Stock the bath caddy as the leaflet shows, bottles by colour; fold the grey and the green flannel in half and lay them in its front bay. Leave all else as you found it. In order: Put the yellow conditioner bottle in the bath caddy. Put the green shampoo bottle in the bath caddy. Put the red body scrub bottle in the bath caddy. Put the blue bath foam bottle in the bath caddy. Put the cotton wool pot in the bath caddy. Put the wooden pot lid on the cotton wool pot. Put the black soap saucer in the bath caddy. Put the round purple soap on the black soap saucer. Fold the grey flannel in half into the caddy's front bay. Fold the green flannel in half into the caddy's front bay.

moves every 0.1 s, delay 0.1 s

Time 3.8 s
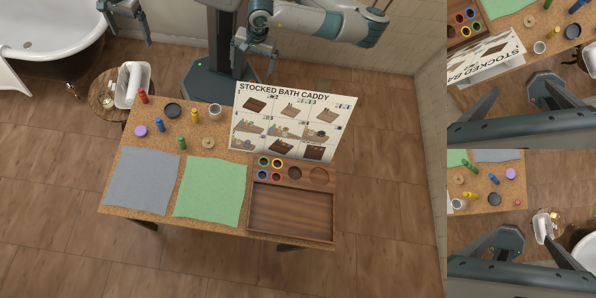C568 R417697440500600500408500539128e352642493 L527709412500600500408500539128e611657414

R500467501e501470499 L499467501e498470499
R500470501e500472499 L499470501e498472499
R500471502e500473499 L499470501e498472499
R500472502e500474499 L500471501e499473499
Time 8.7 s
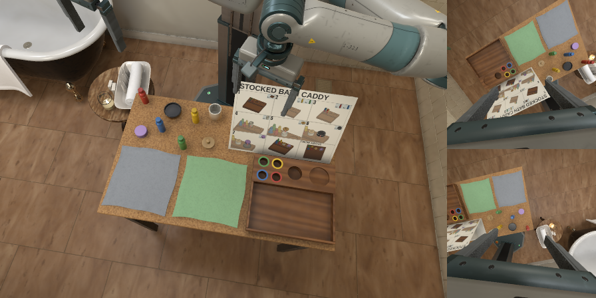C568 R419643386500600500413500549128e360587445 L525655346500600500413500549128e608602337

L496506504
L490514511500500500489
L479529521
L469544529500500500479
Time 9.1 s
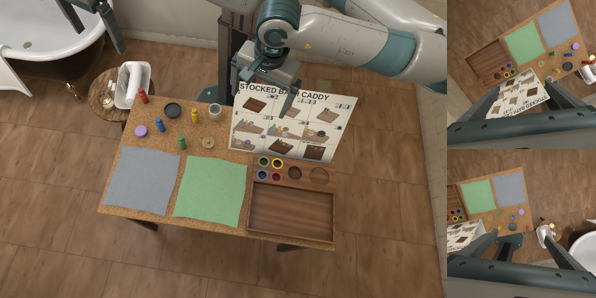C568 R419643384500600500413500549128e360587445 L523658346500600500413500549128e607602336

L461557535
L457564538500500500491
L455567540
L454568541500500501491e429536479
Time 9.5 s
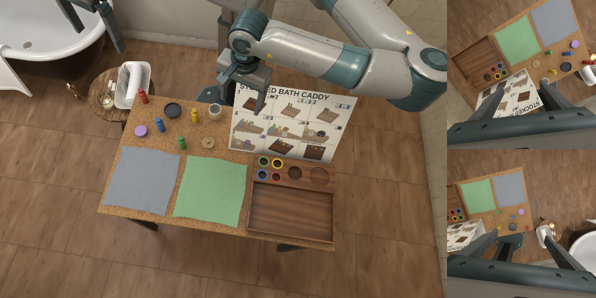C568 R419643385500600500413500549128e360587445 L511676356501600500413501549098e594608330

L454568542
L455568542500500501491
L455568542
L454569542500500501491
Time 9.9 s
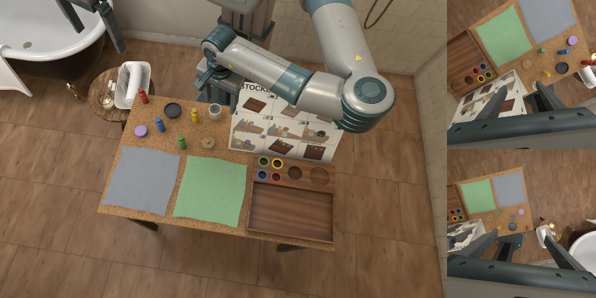C568 R419643385500600500413500549128e360587445 L497697368501600500413501549080e571620324

L454569541
L455569541500500502491
L456567540e440556518
L459563538
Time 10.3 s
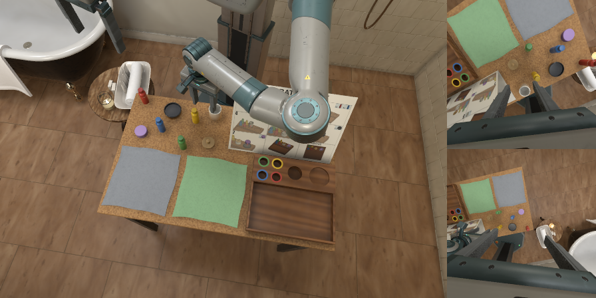C568 R419643385500600500413500549128e360587445 L483719381501600501413501549062e548638325

L468552530
L478539520
L488527511
L495518505499500501497
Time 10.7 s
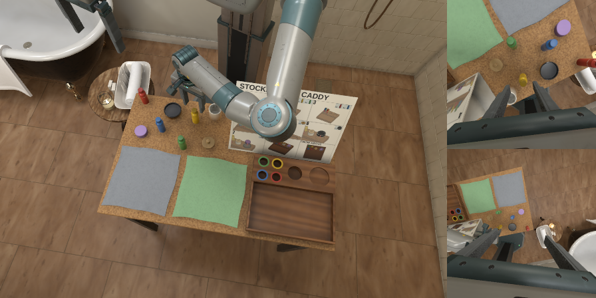C568 R419643385500600500413500549128e360587445 L473735390500600501413500549062e533652331

L499510502
hold
L500501500500500500500
hold
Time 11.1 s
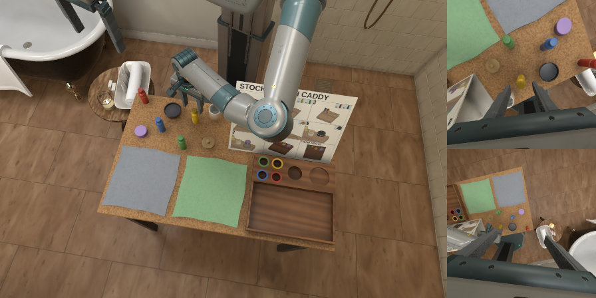C568 R419643385500600500413500549128e360587445 L472739390500600500413500549059e532656333

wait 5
L502499501
hold
L502499502
hold
hold
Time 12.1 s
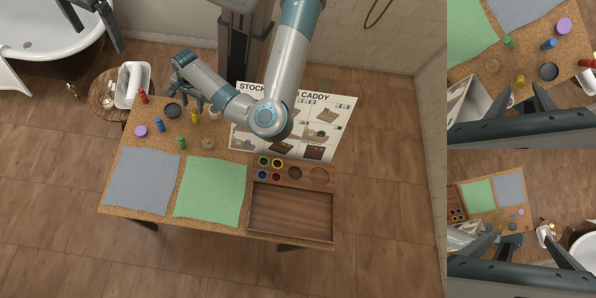C568 R419643385500600500413500549128e360587445 L472739390500600500413500549059e532656333

L501499501
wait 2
L502507500
L503516500
L503532500
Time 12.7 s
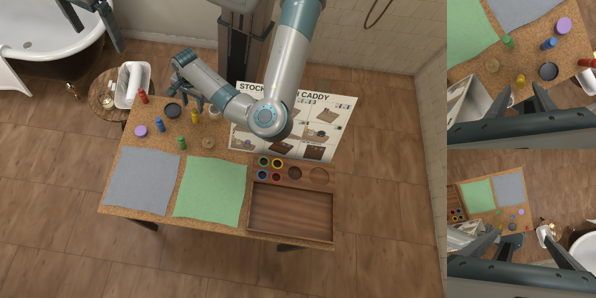C568 R419643385500600500413500549128e360587445 L472739391500600500413500549059e532656333

L502542500e504522508
L502542501
L501535501
L501522501
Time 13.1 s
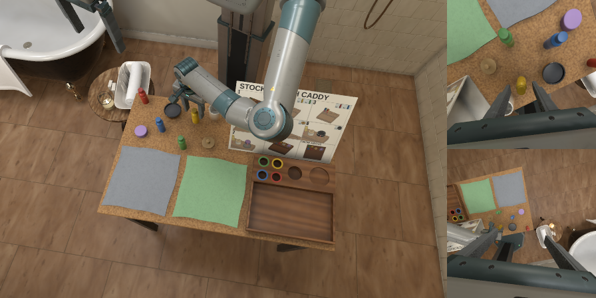C568 R419643385500600500413500549128e360587445 L473750390500600500413500549059e533662335

hold
hold
L501501500500500500460
L501500500500500500460
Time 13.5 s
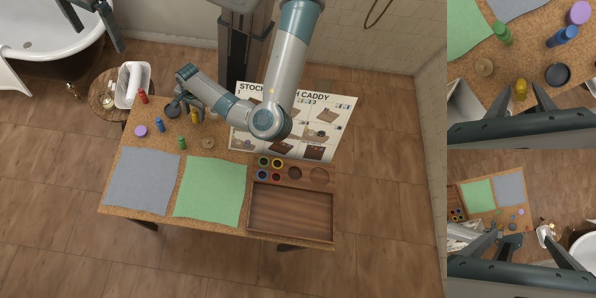C568 R419643385500600500413500549128e360587445 L473756391500600500413500549059e534665336

L501499500500500500460
L501499501500500500490
L501499501500500500490
L501499501500500500490
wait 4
L501491500
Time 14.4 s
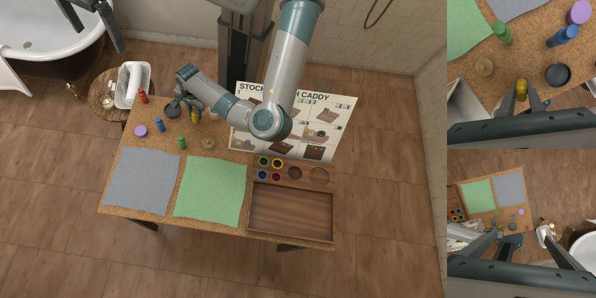C568 R419643385500600500413500549128e360587445 L473756391500600500413500549028e534665336

L502481498
L509467490
L518458480e522467481
L530456464e541459476
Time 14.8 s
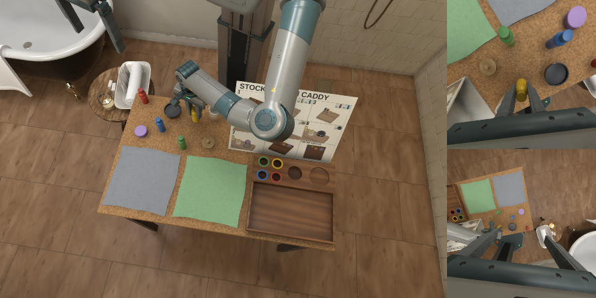C568 R419643385500600500413500549128e360587445 L474750389500600500413500549028e534663335

L540461452e557456476
L548473442e571459480
L553485438e579466487
L559494438e583471494
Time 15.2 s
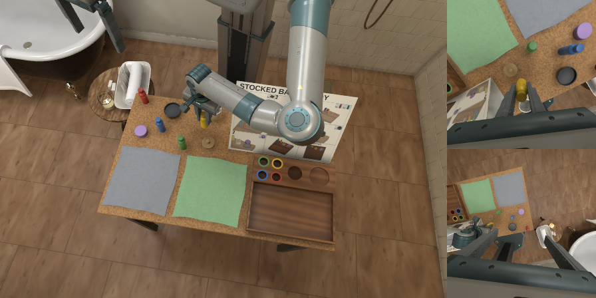C568 R419643385500600500413500549128e360587445 L485739374500600500413500549028e550650328

L564497442e585474501
L571498450e587476508
L576498458e588479515
L581499466e589480522
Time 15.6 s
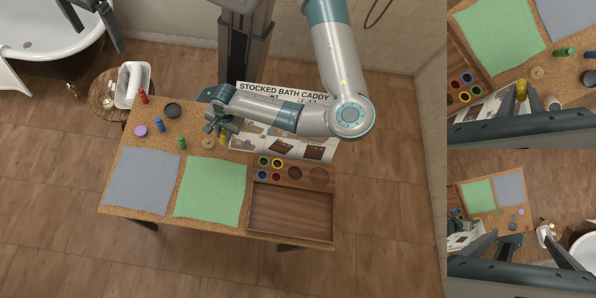C568 R419643385500600500413500549128e360587445 L505738356500600501413500549028e576642327

L582499471e587480528
L584499474e583480534
L583499475e578479538
L579499477e572481541
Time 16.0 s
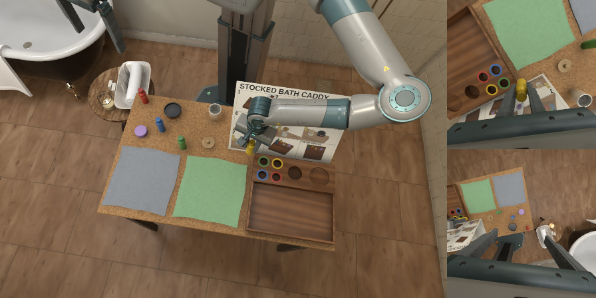C568 R419643385500600500413500549128e360587445 L531738346500600501413499549028e604635335

L573499479e561483540
L556500484
L538501490
L521504495
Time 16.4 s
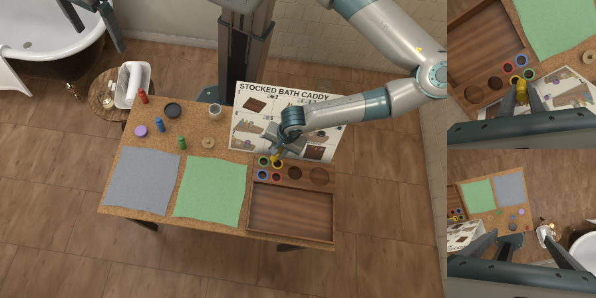C568 R419643385500600500413500549128e360587445 L552738340500600501413499549028e625630348

L509506498
L503506500
L501505501
hold
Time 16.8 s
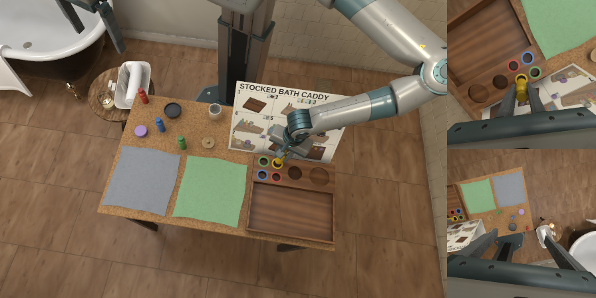C568 R419643385500600500413500549128e360587445 L556740338500600501413500549028e628629350

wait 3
L499499501
hold
L498499501
L498498502
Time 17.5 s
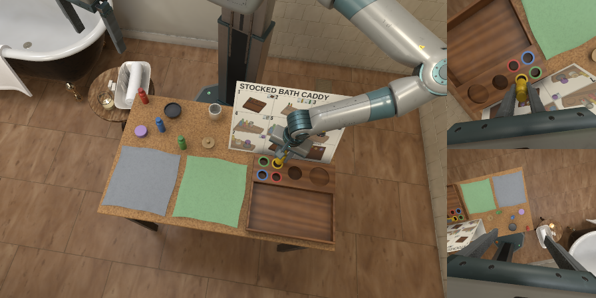C568 R419643385500600500413500549128e360587445 L556741338500600500413500549028e628630350

L498498502
hold
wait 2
L499502500
L499506500
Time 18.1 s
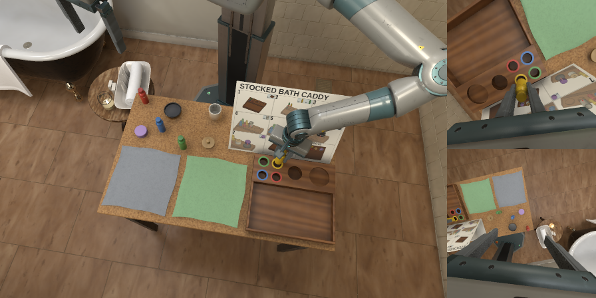C568 R419643385500600500413500549128e360587445 L556741339500600500413500549028e628630350

L499512500
L499516500
L499518500
L499517501
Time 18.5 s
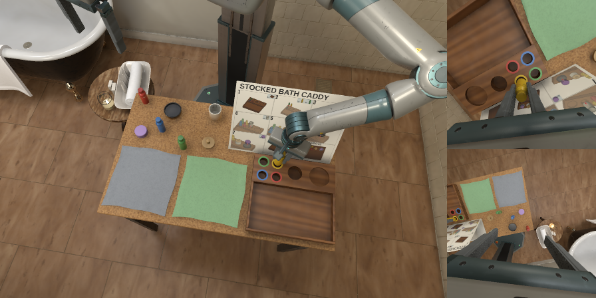C568 R419643385500600500413500549128e360587445 L555744338500600501413500549028e626631349

L500517501
L500516502
L500514502
L500511501
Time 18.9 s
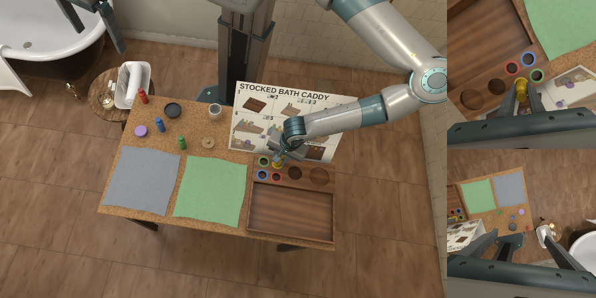C568 R419643385500600500413500549128e360587445 L555750338500600500413500549028e624634348

L499507501
hold
hold
hold
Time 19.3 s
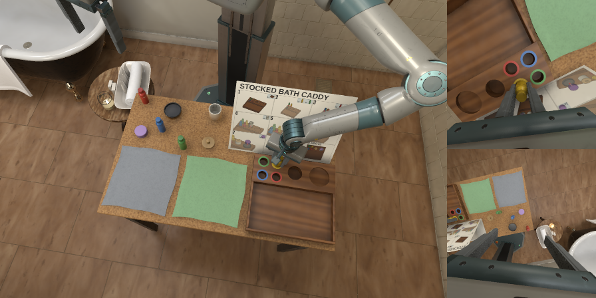C568 R419643385500600500413500549128e360587445 L555753338500600500413500549028e623635347

L500500501500500500513
hold
hold
hold
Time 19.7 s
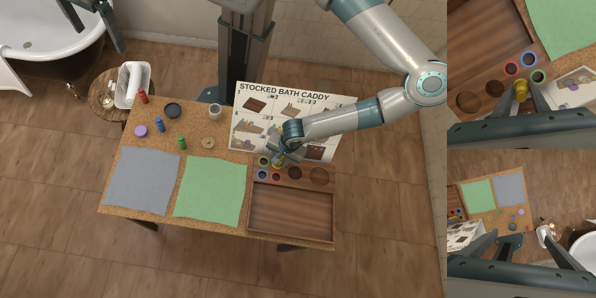C568 R419643385500600500413500549128e360587445 L555753338500600500413500549041e623635347

L500494502
L500486502e503491500
L499472501
L499455501
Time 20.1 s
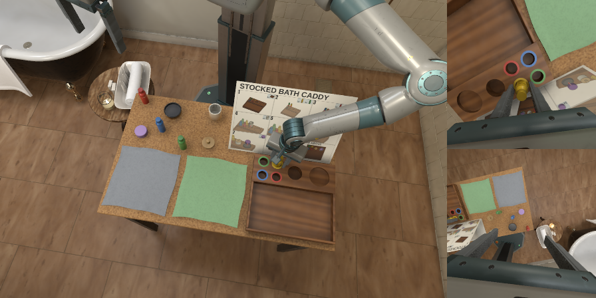C568 R419643385500600500413500549128e360587445 L555751338500600500413500549041e624635347

L492446503
L481445507
L464455511500500500503
L447469514e462497470
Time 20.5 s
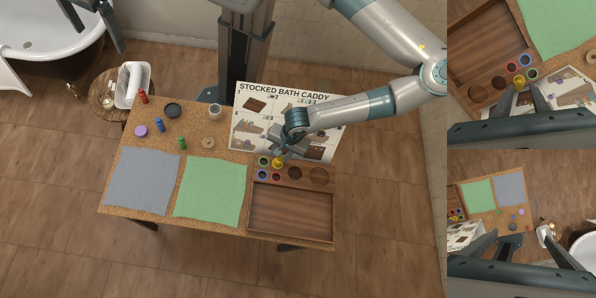C568 R419643385500600500413500549128e360587445 L552736339500600500413500549041e627629349

L433483517500500500503e442505460
L423492519e427509455
L418497521500500500503e418511456
L416498522
